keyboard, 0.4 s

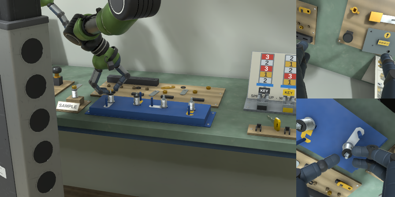R -128 498 1377, 9 100 3, -93 10 -36, 19, tips 0 -18 129, 12 18 130, -12 18 130. L -368 337 1613, 14 99 -2, -98 15 10, 126, tips 0 75 145, 12 -74 147, -12 -74 147. Base. Camera 552, -1 35 94, 100 1 0

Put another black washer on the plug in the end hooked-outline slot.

R> d58 r10 w43 e7 j2 x5 thumb 0 -2 2 index 0 1 2 middle 0 1 1
